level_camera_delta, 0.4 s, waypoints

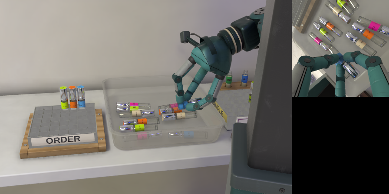R 95 350 719, -47 88 -7, 85 47 24, 13, tips 0 -12 149, 14 8 151, -15 8 151. Base. Camera 427, 0 43 90, 100 -1 0

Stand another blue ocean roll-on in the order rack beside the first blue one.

R470485500522479486487t500500500i490495494m511495494 B500500500
